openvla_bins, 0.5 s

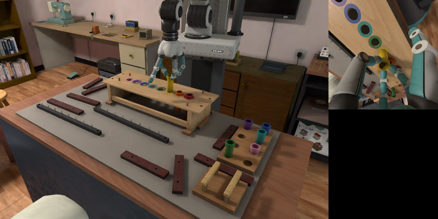R 25 -145 999, 0 87 50, 82 28 -50, 25, tips 0 -20 145, 90 -29 144, 13 17 146, -12 17 146, -96 -31 143. Base. Camera 571, 0 -87 -50

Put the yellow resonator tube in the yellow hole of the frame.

128 130 129 128 128 128 17 129 127 129 128 128 128 127 128 128 128 128 128 128 128 128 128 128 128
